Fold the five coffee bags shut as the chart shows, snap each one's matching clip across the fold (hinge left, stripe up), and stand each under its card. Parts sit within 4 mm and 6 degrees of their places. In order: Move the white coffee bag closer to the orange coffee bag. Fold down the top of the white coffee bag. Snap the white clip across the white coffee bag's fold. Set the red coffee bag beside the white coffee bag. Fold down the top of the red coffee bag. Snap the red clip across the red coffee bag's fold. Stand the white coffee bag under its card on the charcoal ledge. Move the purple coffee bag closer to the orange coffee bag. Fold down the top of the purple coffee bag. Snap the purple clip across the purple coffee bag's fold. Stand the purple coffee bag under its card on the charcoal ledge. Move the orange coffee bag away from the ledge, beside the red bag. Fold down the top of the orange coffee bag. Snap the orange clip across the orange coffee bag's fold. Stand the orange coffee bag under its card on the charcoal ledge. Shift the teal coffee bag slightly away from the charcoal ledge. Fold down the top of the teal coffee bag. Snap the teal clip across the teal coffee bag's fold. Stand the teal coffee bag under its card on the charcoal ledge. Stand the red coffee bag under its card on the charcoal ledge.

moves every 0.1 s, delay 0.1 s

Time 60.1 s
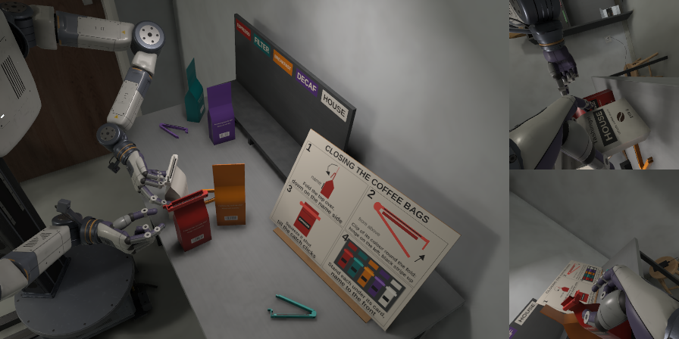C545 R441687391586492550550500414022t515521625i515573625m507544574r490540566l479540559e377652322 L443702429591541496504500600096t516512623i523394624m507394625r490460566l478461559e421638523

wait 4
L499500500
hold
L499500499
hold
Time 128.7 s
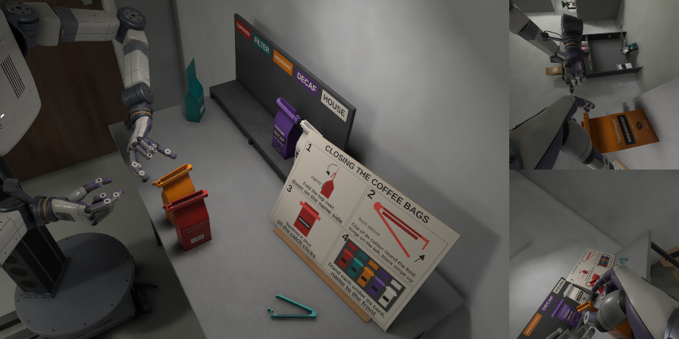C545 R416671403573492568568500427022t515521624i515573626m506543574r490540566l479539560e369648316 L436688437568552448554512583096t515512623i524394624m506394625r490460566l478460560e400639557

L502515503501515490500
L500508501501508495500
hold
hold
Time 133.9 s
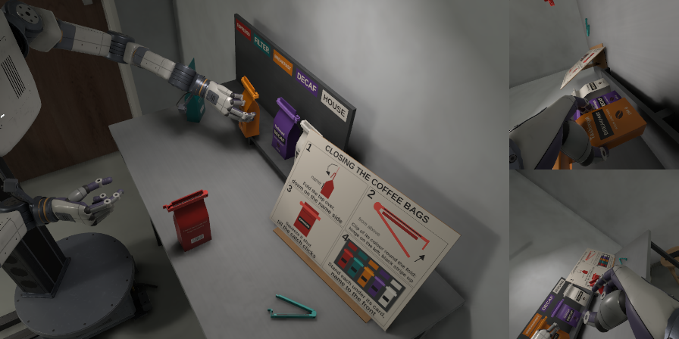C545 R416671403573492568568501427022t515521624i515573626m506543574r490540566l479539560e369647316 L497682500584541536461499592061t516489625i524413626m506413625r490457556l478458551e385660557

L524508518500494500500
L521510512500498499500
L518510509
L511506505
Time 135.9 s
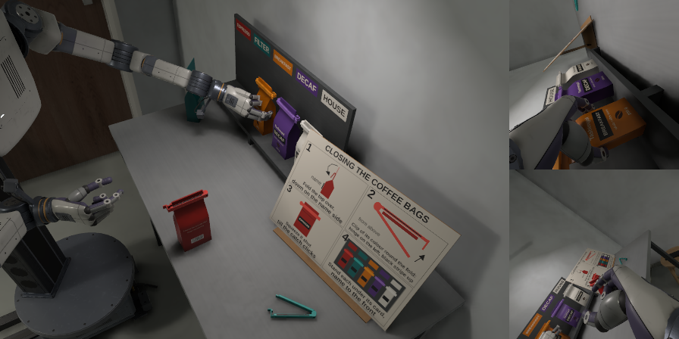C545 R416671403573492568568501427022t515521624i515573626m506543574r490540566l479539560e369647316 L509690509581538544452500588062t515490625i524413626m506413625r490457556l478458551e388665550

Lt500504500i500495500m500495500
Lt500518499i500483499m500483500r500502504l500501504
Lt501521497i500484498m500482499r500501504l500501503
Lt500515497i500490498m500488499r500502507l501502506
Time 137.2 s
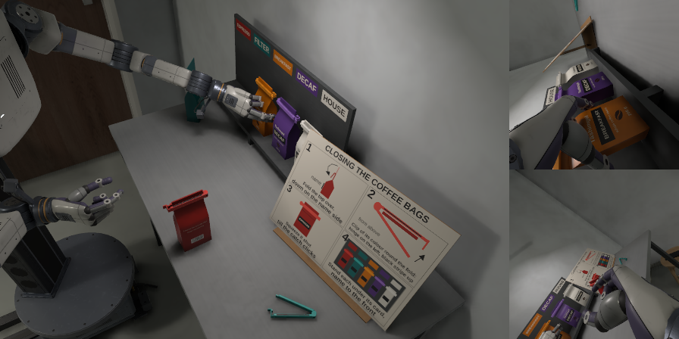C545 R416671403573492568569501427022t515521624i515573626m506543574r490540566l479539560e369648316 L508690509581539544452500588096t515513623i524394624m506393626r490459565l479460559e388665551

L480490489e492500507
L479488488e491501506
L480489489e492501505
L483492491
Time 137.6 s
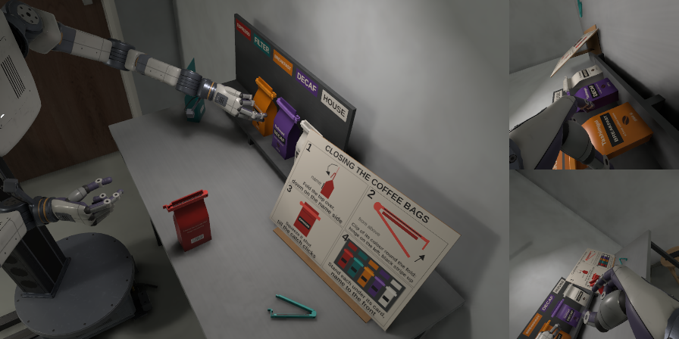C545 R416671403573492568569501427022t515521624i515573626m506543574r490540566l479539560e369647316 L500686505581539544452500588096t515513623i524394624m506393626r490460566l479461560e385665553

L490495495
hold
L500500500
hold
R502501499499499499500 L499499500499499501500
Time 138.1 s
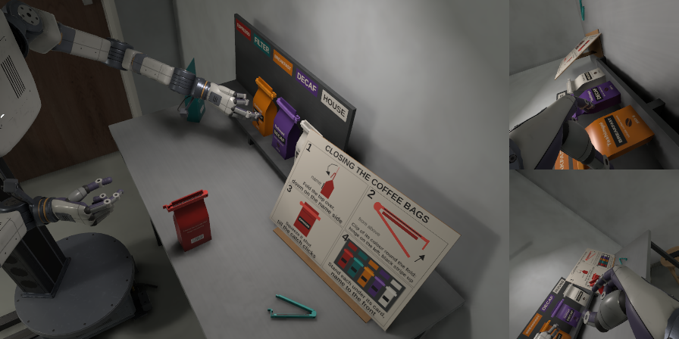C545 R416671403573492568569501427022t515521624i515573626m506543574r490540566l479539560e369648316 L497684503581539544452500588096t515513623i524394624m506393626r490460566l479461560e383665554

R510504494496496496500 L494496502496496505500
R520507486491491493500 L489491504492494511500
R528505476484486496500e473461476 L482486507487491517500
R532501469477483501500e458450471 L477483508484488522500
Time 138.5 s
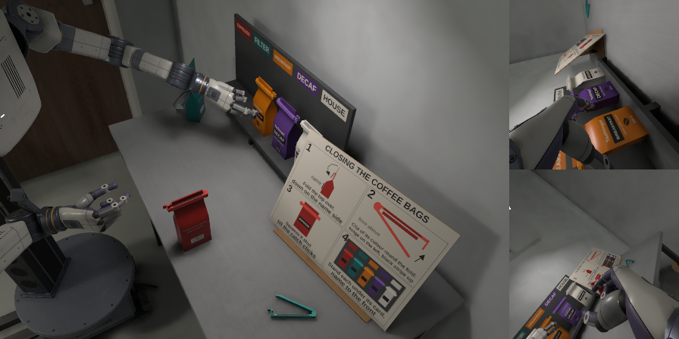C545 R421673400566493575574490434022t515521624i515573626m506543574r490540566l479539560e368643313 L493682504574550545447501585096t515513623i524394624m506393626r490460566l479461560e384663556

R530494466473483507500 L474481510482487524500
R526489466473484511500 L473482510481487524500
R521484466473484513500 L474482512479486524500
R517483466474484514500 L475484512479486522500
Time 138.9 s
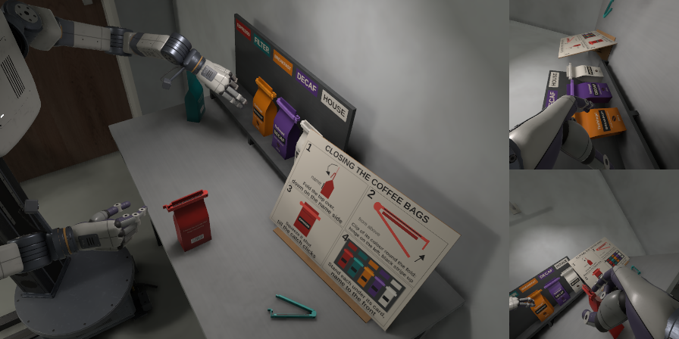C545 R433672386545529585589479460022t515521624i515573626m506543574r490540566l479539560e349624303 L481676508543581539432502573096t515513623i524394624m506393626r490460566l479461560e386656560

R512484469478486511500 L480485510481489517500
R509486473483488509500 L484489508484491513500
R507488476486489507500 L486491508486492512500
R508487474486488507500 L484492508485492512500
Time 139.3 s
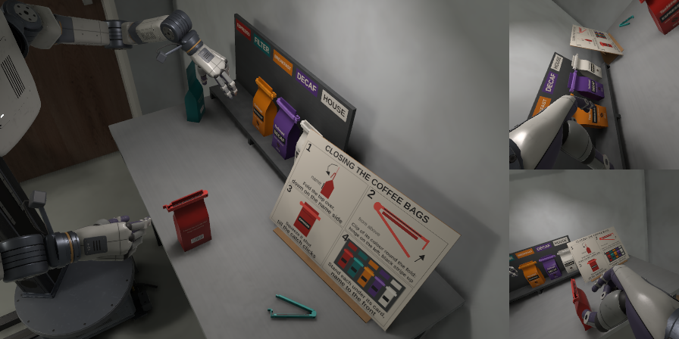C545 R437667374522558578598485483022t515521624i515573626m506543574r490540566l479539560e335617302 L472671511518596520421502561096t515513623i524394624m506393626r490460566l479461560e384652563

R509484467482484508500 L480489511481490513500
R509482462480482509500 L476486514476487515500
R507482467483485507500 L473485515473486515500
R505487477488489505500 L472486514472486514500
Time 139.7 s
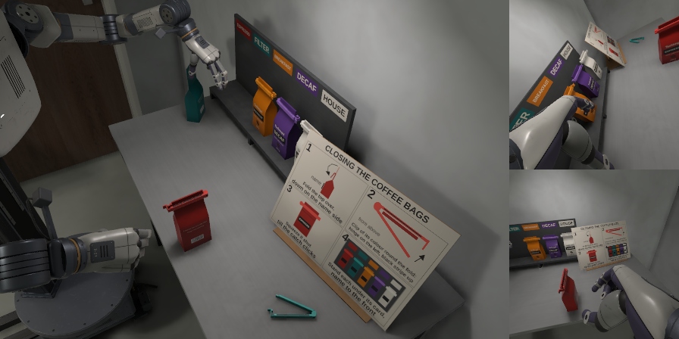C545 R439660360499577564600495508022t515521624i515573626m506543574r490540566l479539560e337616302 L462666515497600491412502547096t515513623i524394624m506393626r490460566l479461560e379650568

R502494488493494503500 L472487514472487512500
L474489513474488511500
L479491510479491509500
L486493507486493506500
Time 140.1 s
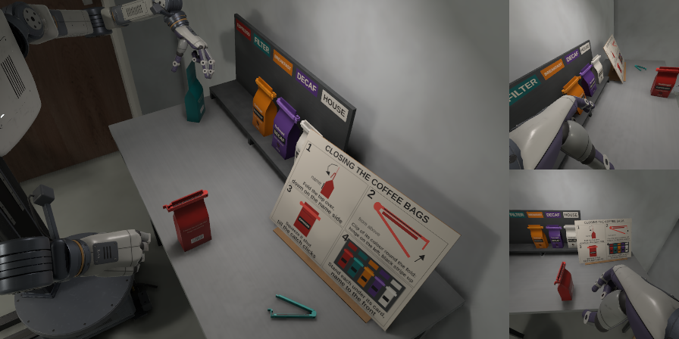C545 R439658355491582557599500516022t515521624i515573626m506543574r490540566l479539560e341615302 L451660519486587453404501530096t515513623i524394624m506393626r490460566l479461560e363647575

L493497504493496503500
hold
hold
hold
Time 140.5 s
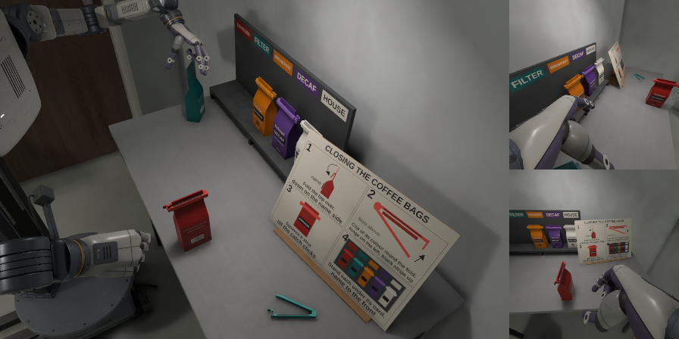C545 R439658355491582557599500516022t515521624i515573626m506543574r490540566l479539560e341615302 L448659520486582445403500525096t515513623i524394624m506393626r490460566l479461560e357646577

L500500500 B500500501
B500500507
B500500518
B500500530
B500500541
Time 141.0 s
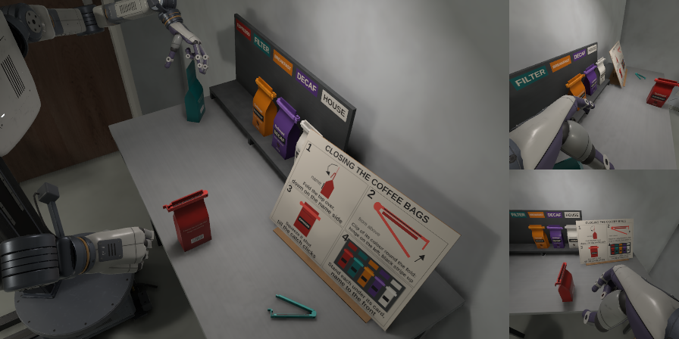C545 R442658358490582557598500518022t515521624i515573626m506543574r490540566l479539560e344615303 L446658523487582445403500523096t515513623i524394624m506393626r490460566l479461560e354646578

B501500550
B501500558
B500500566
B500500572
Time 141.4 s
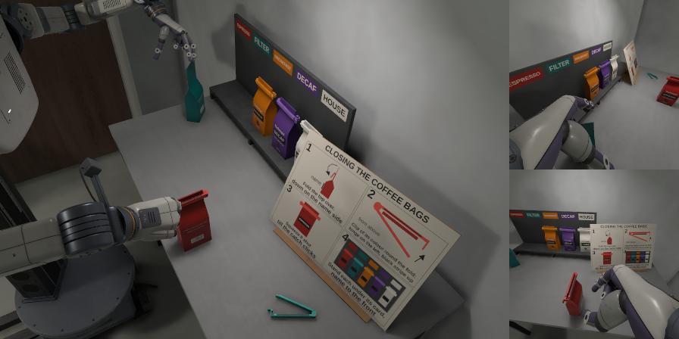C545 R453658376482582555595500532022t515521624i515573626m506543574r490540566l479539560e365615307 L434658540495582443400500508096t515513623i524394624m506393626r490460566l479461560e335646581

B500500575
B501500577
B501500579
B501501578
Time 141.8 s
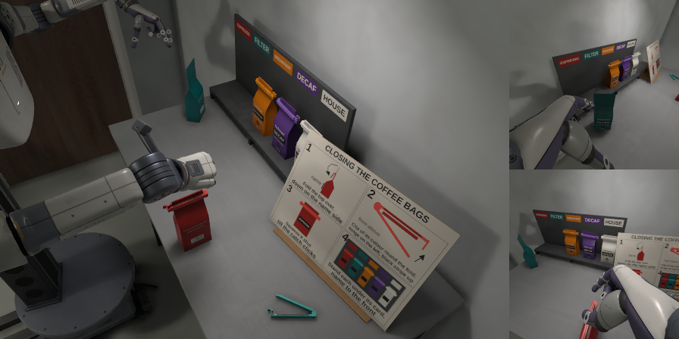C545 R465658407470582549585500552022t515521624i515573626m506543574r490540566l479539560e394615320 L409659563508582443401500486096t515513623i524394624m506393626r490460566l479461560e304646581

B500500576
B500500572
R500500499 B500500567
B501500559
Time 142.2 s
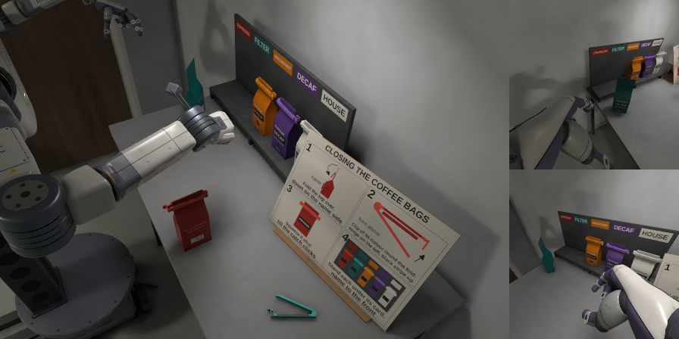C545 R470658441460582541571500570022t515521624i515573626m506543574r490540566l479539560e421615340 L380659580521582447407500464096t515513623i524394624m506393626r490460566l479461560e273646573

B501500550
B500500540
B500500529
B500500518
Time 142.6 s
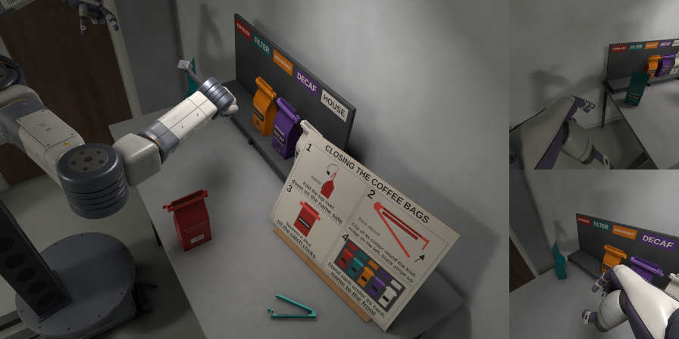C545 R469658464454582534559500581022t515521624i515573626m506543574r490540566l479539560e436615357 L359659587529582451414500449096t515513623i524394624m506393626r490460566l479461560e254646564

B500500508
hold
hold
hold
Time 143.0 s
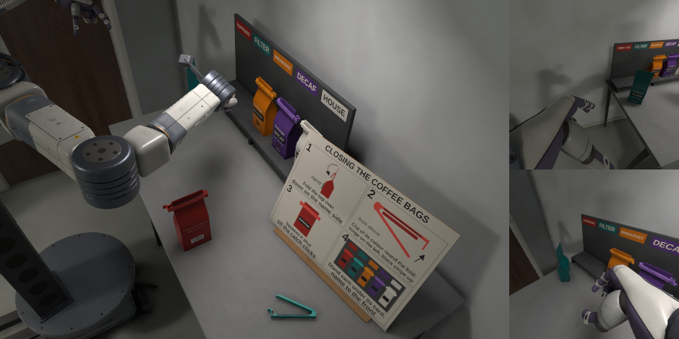C545 R468658469453582532556500583022t515521624i515573626m506543574r490540566l479539560e439615361 L354659588530582452415500447096t515513623i524394624m506393626r490460566l479461560e250646562

hold
hold
R500504500e500504500 L500504500e500504500
R500511500e500511500 L500511500e500511500
R500519500e500518500 L500519500e500519500
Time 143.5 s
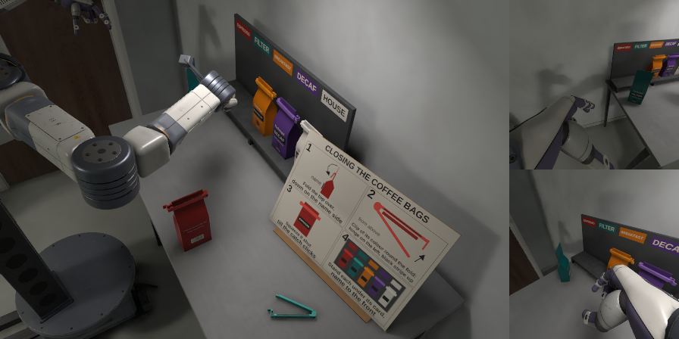C545 R468659469453582533557500582022t515521624i515573626m506543574r490540566l479539560e439615361 L354659588530582452415500447096t515513623i524394624m506393626r490460566l479461560e250646562

R500524500e500522500 L500524500e500523499
R500527500e500522500 L500527500e500524499
R500526500e500522500 L500525500e500523499
R500521500e500521500 L500521500e500521500
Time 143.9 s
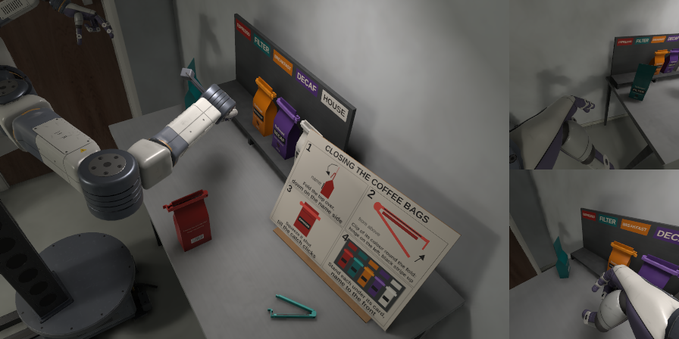C545 R468669469453582532557500582022t515521624i515573626m506543574r490540566l479539560e439624361 L354669588530582452415500447096t515513623i524394624m506393626r490460566l479461560e250655561

R500521500e500521500 L500521500e500521500
R500521500e500521500 L500521500e500521500
R500521500e500522500 L500521500e500521500
R500520500e500521500 L501520500e500520500
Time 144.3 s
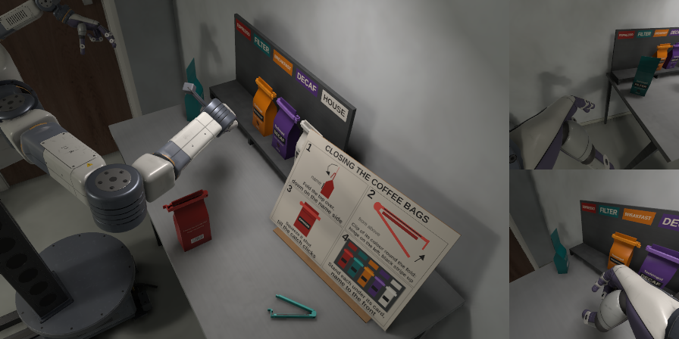C545 R468678469453582533557500582022t515521624i515573626m506543574r490540566l479539560e439633361 L354678588530582452415500447096t515513623i524394624m506393626r490460566l479461560e250665561

R500520500e500520500 L500519500e500520500
R500514500e500519500 L500514500e500518502
R500506500e500513500 L500507500e500511502
R500501500
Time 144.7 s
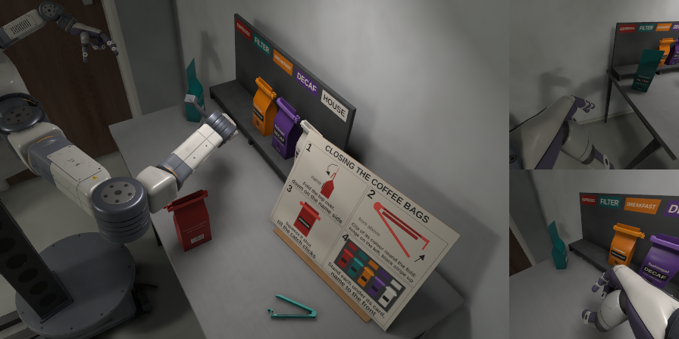C545 R468686469453582533557500582022t515521624i515573626m506543574r490540566l479539560e439641361 L354686588530582452415500447096t515513623i524394624m506393626r490460566l479461560e250673562

hold
hold
hold
hold
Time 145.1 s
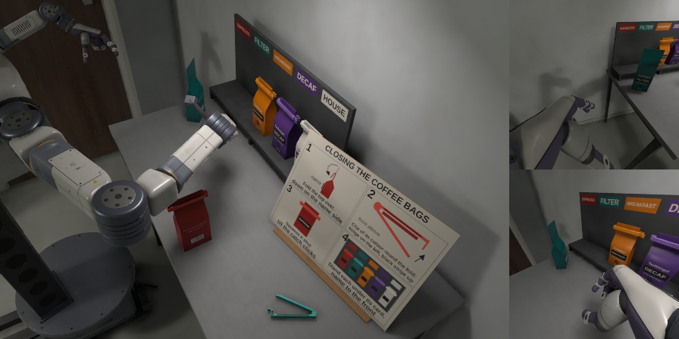C545 R468686469453582533557500582022t515521624i515573626m506543574r490540566l479539560e439642361 L354686588530582452415500447096t515513623i524394624m506393626r490460566l479461560e250674562

Rt500497501i500504501m500500504
Rt500488502i502514502m499503519
Rt500477501i505524501m498522541
Rt500474498i508526497m498547545
Rt500479496i506518496m501558529
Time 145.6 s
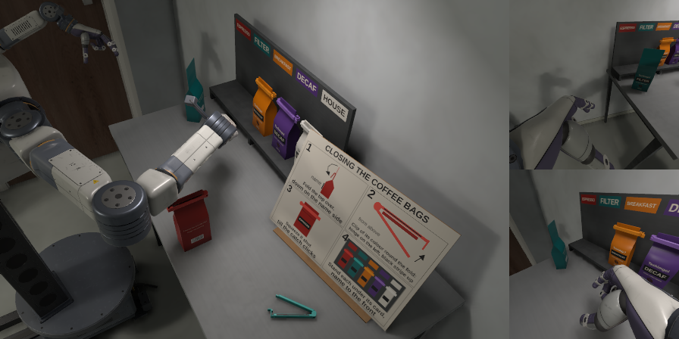C545 R468686469453582533557500582044t515509627i517588628m505547596r490540566l479539560e439642361 L354686588530582452415500447096t515513623i524394624m506393626r490460566l479461560e250674562

Rt500488497m502537509
Rm502521500
hold
Ri501504499
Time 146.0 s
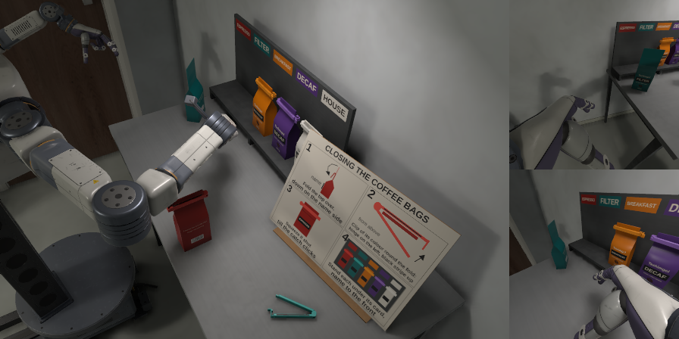C545 R468686469453582533557500582096t515488623i523602626m506602625r490540566l479539560e439642361 L354686588530582452415500447096t515513623i524394624m506393626r490460566l479461560e250674562

Rt500505501i501498500m500494500 L501500499t500495501i500506501m500505499
Rt500512501i501490500m500488500 L512497495502503501500t500488502i500515501m500512500
Rt500516501m500488500 L526492488504506502500t500487502i500514501m500512500
Rt500513500m500488500 L540488482507509503500t500488501i500511500m500512500
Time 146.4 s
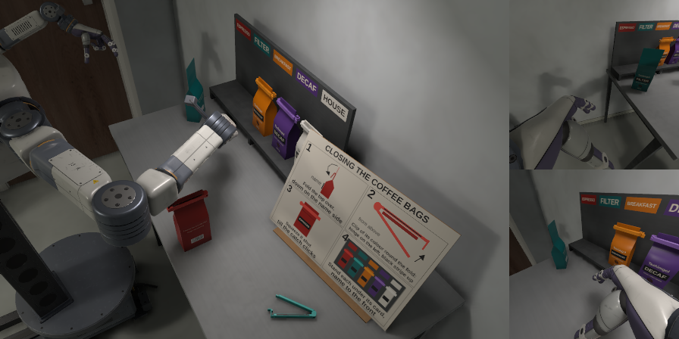C545 R468686469453582533557500582091t515493624i524598627m506600625r490540566l479539560e439642361 L356686587529583452415500448093t515508624i524402626m506399625r490460566l479461560e252674563

Rt500506500i500493499m500494500 L550485477509511503500i500511500m500512500
Rt500505500i500496500m500495500 L556483475509513504500i500511500m500512500
Ri500495500m500496500 L558483473510513504500t500498498i500511500m500512500
Rt500505500i499500500m500498500 L558483473510513503500t500493499i500512500m500512500
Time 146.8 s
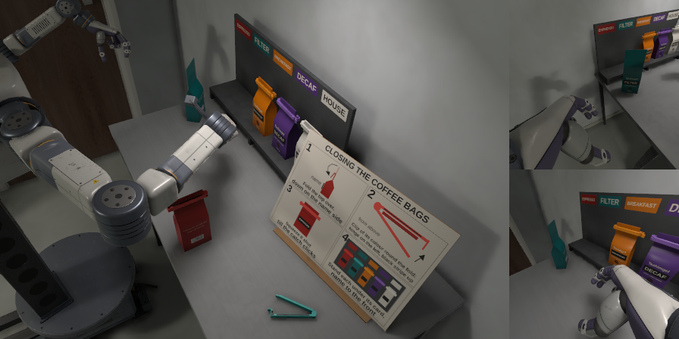C545 R468686469453582532557500582068t515506624i524588625m506589625r490540566l479539560e439642361 L374680579518589458408500462064t515496625i524418626m506415625r490460566l479461560e273677572

Rt500501500i500498500m500498500 L557483473510513502500t500491500i500511500m500512500
L556483473510513502500t500489500i500506500m500507500
L556483472511513502500t500489500i500504500m500505500
L556483473511513501500t500489500m500503500
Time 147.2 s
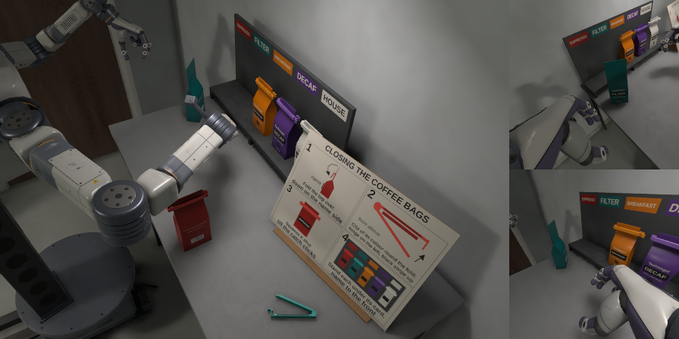C545 R468686469453582532557500582062t515509624i524586626m506586625r490540566l479539560e439642361 L398674568507595469402500481042t515487625i524431626m506429625r490460566l479461560e303674576

L556483473510513500500t500498499i500503499
L556483472510513500500t501491498i499506498m500507498r500500498l500499498
L555484473511513499500t500498500i500501500m500501500r501500500l500499500
L554484474511512499500t500491499i499502500m500503499r500500499l500500499
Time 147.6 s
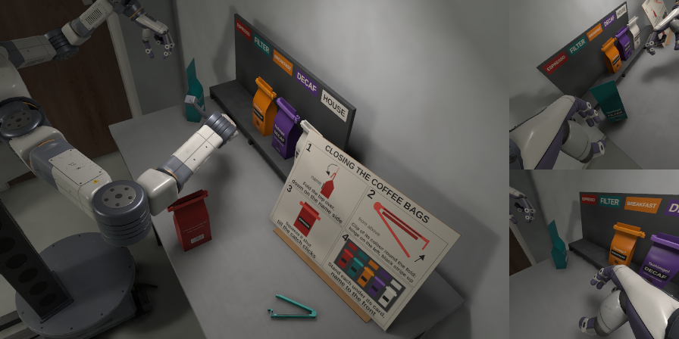C545 R468686469453582533557500582062t515508624i524586626m506586625r490540566l479539560e439642361 L421667557500598483400500500029t515478624i524435625m506433625r490460566l479461559e330665572

L552485474510512498500t499500501i500496501m500497501r500500501l500500501
L544487478508510498500
L534491484506508499500t500502501
L519495492504504499500
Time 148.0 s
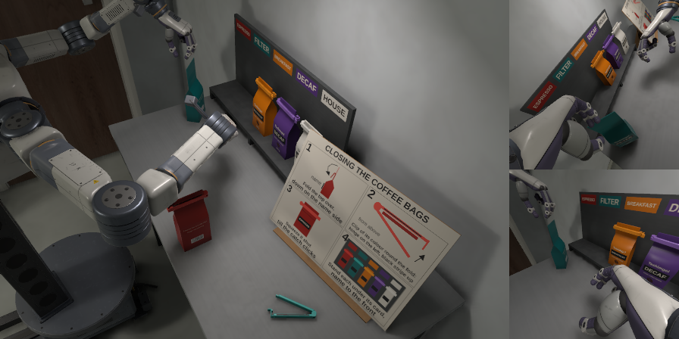C545 R468686469453582533557500582062t515508624i524586626m506586625r490540566l479539560e439642361 L442660546499600497402500517025t515474624i523433625m506433625r490460566l478461559e350654562

hold
L500500501500500499500
hold
L500501500t500494500i500505500m500505500
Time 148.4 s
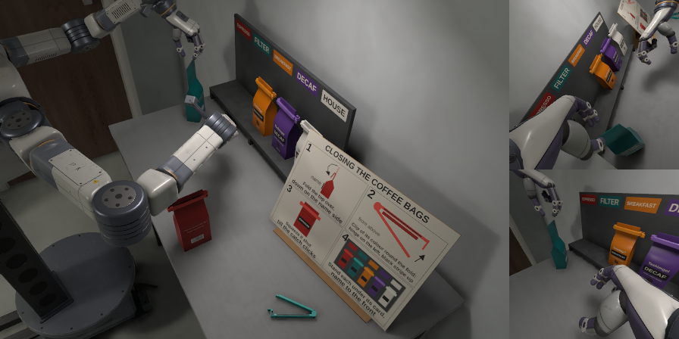C545 R468686469453582533557500582062t515508624i524586626m506586625r490540566l479539560e439642361 L447659545500600501402500521027t515474625i523432625m506432625r490460566l478461560e354651559

L501507500
L501515500499501500500t500494500i500505500m500505500
L501521500t500495500i500505500m500505500
L500523500t500495500i500505500m500505500
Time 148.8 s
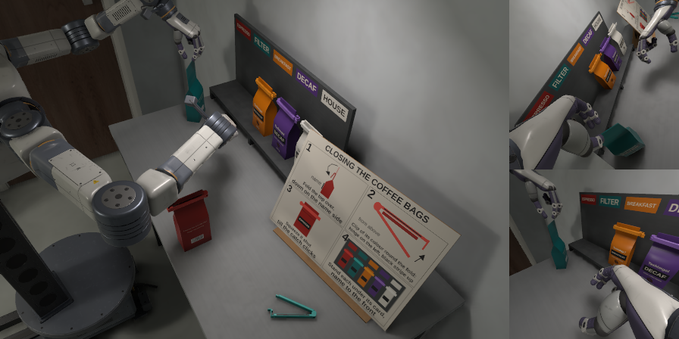C545 R468686469453582533557500582062t515508624i524586626m506586625r490540566l479539560e439642361 L448662544500600500402500522016t515469625i523437626m506437625r490460566l478461560e354653559

L500518500t500495500i500506500m500505500
L500512500t500495500i500506500m500505500
L500505500t500495500i500506500m500505500
Lt500495500i500506500m500505500
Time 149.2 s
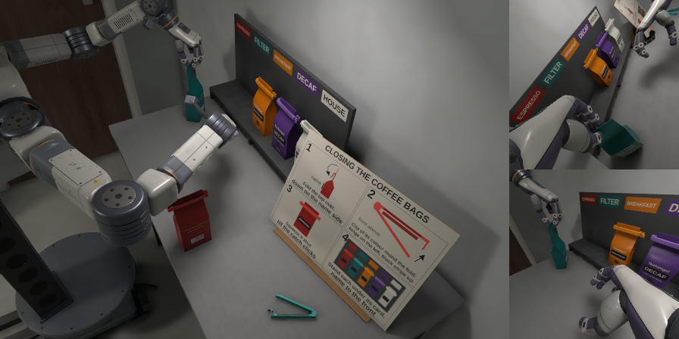C545 R468686469453582533557500582062t515508624i524586626m506586625r490540566l479539560e439642361 L448669544500600499402500522004t515463625i524444626m506443626r490460566l478461560e352658559

Lt500498499i500502499m500501499
Lt500491497i499504498m500503498r500500499l500500499
L500501499t501484493i498507496m499506496r500500497l501500497
Lt502480492i498509496m499508496
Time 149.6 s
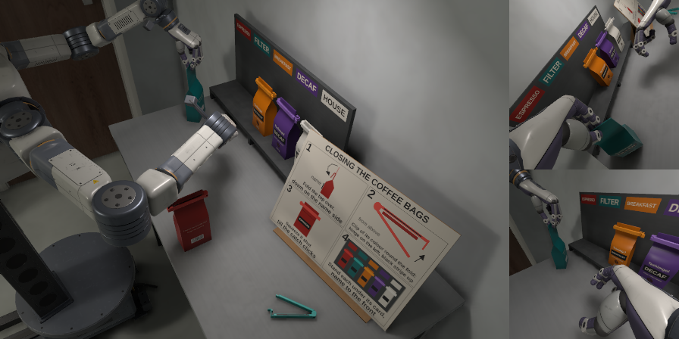C545 R468686469453582533557500582062t515508624i524586626m506586625r490540566l479539560e439642361 L448670544500600499402500522000t515460625i524447626m506446625r490460566l478461559e352658560

Lt502482492r500500497l501499497
Lt502482493i497510496m500509496r500500497l501500498
Li497510496l500500498
L500498500r500500497l500500498
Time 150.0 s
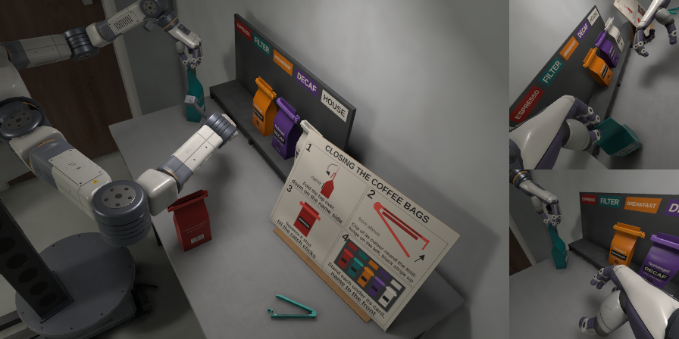C545 R468686469453582533557500582062t515508624i524586626m506586625r490540566l479539560e439642361 L448670544500600499402500522000t515459624i524447625m506447625r490460562l479460556e352658560

L500491500
L500481500500499500500m499508496r500499497l500499498
L500476496500494499500
L499477491500488500500
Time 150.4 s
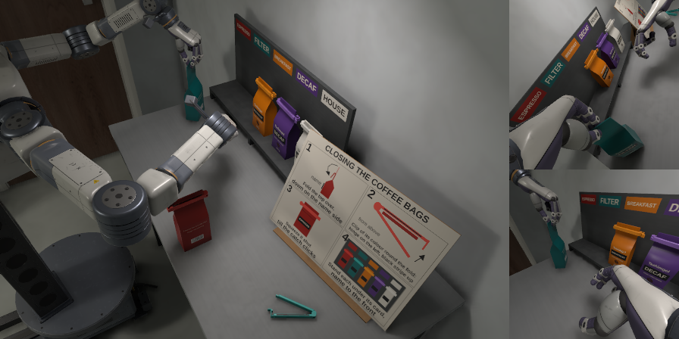C545 R468686469453582533557500582062t515508624i524586626m506586625r490540566l479539560e439642361 L448667544500600499402500521000t515459624i523447625m506447625r490460559l479460553e353656559

L499485484500481500500r499499498l500499498
L499492480500475500500
L499500480500475500500
L499505483500479500500r500498499e504499496
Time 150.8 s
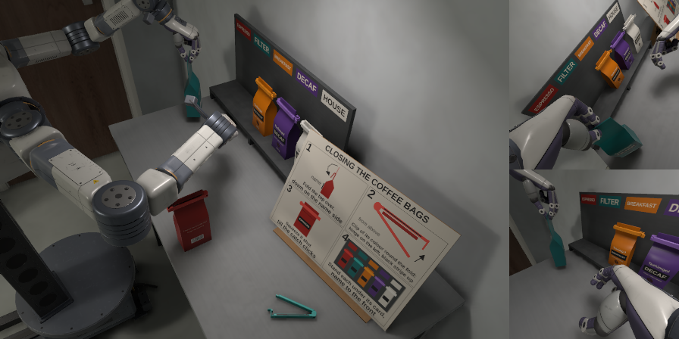C545 R468686469453582533557500582062t515508624i524586626m506586625r490540566l479539560e439642361 L447661539500600499400500496000t515459624i523447625m506447625r490459556l478458551e354653558

L500512490500487500500
L500516496500494500500
L500513499
hold
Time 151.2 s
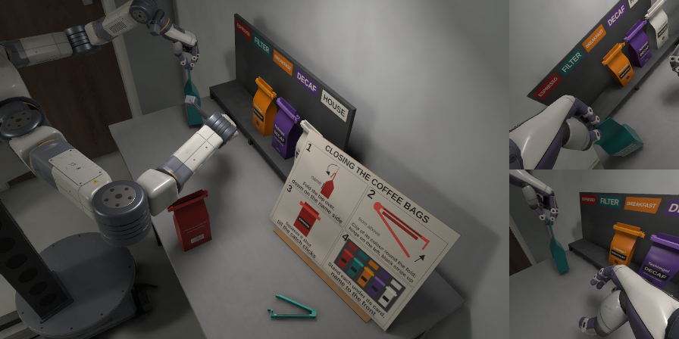C545 R468686469453582533557500582062t515508624i524586626m506586625r490540566l479539560e439642361 L447665534500600499403500475000t515459624i523447625m506447625r490457556l478458551e355655557

hold
hold
hold
L499505498501500500500
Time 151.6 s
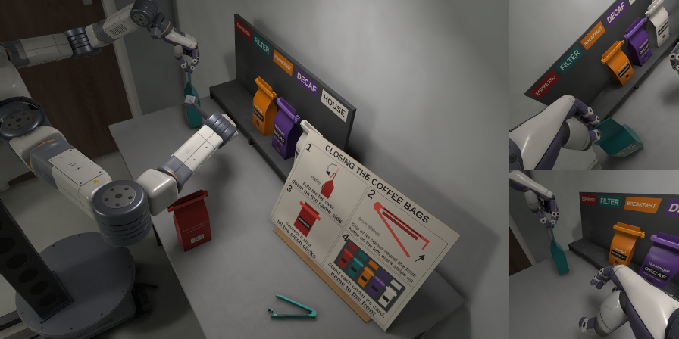C545 R468686469453582533557500582062t515508624i524586626m506586625r490540566l479539560e439642361 L447666534500600499403500475000t515459624i523447625m506447625r490457556l478458551e355656557

L499510496502500500500
L498510496503500496500
L497506497503500491500
L494503498505500484500
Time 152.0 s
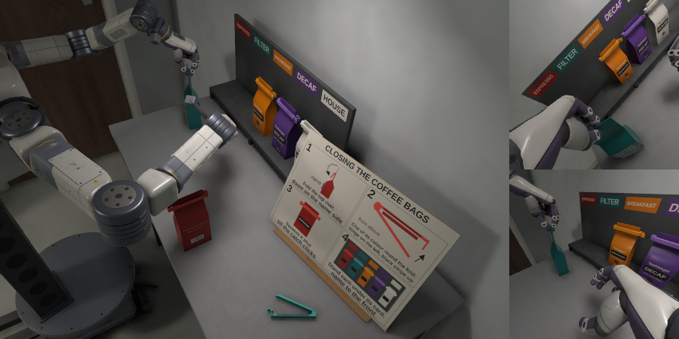C545 R468686469453582533557500582062t515508624i524586626m506586625r490540566l479539560e439642361 L447670533502600502403503475000t515459624i523447625m506447625r490457556l478458551e354658558

L492502498507500477500
L490503498507500474500
L490504497507500473500
L492505497507500473500
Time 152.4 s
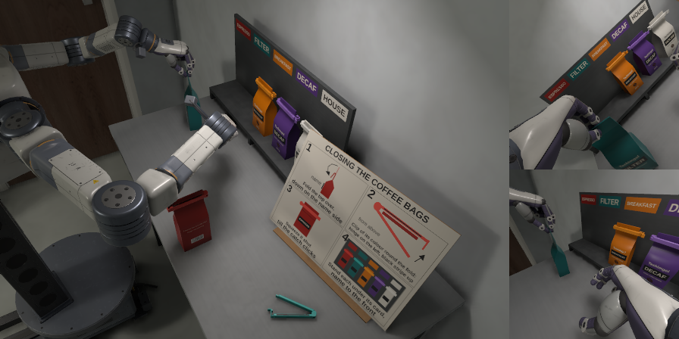C545 R468686469453582533557500582062t515508624i524586626m506586625r490540566l479539560e439642361 L445670532532594510409533476000t515459624i523447625m506447625r490457556l478458551e344669563

L493505498507501473500
L493505498506501476500
L494504499505500481500e478527494
L497503499503500490500
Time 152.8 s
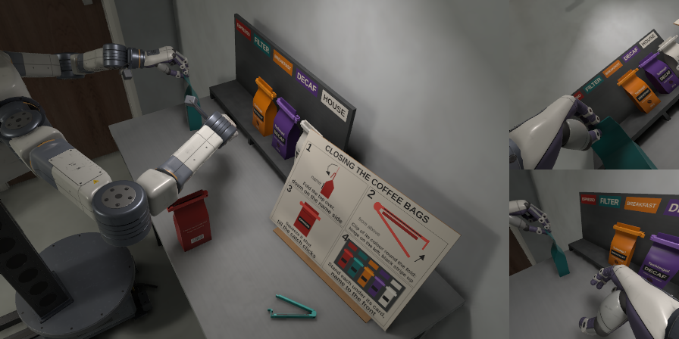C545 R468686469453582533557500582062t515508624i524586626m506586625r490540566l479539560e439642361 L443671532564575518427566482000t515459624i523447625m506447625r490457556l478458551e331684563

L500501499501500496500
hold
hold
hold
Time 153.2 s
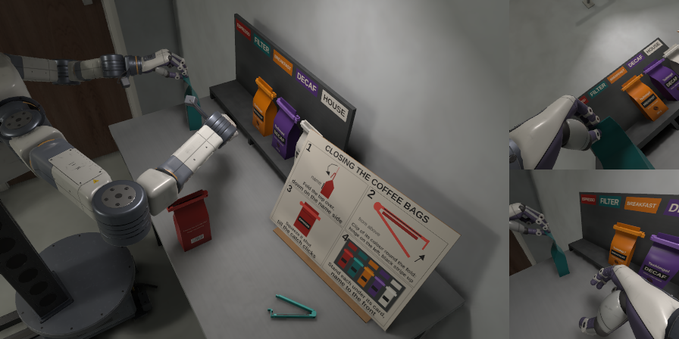C545 R468686469453582533557500582062t515508624i524586626m506586625r490540566l479539560e439642361 L443672531571568520434574483000t515459624i523447625m506447625r490457556l478458551e328688562

R505502488499507499500t500501500 Lt502486495i499508497m499507497
R512505475497515498500t500501500m500499500 Lt501495498i500503499m500502499
R517507461496523496500t499500500 Lt500501500i500499500m500499500
R521508453495528495500t500499500 L498499499t500503500i500497500m500497500
